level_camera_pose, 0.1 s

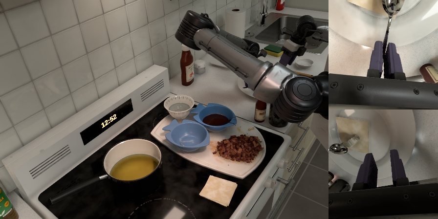R 489 652 1206, -30 95 9, 80 20 56, 25. L 310 690 1109, 17 98 9, 47 0 -88, 7. Base. Camera 1677, -6 58 81, 100 10 0
R622663551470595509580520556025 L577673527517598509547500412007 B500500500

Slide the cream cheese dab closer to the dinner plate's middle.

L577674527517598509547500412000
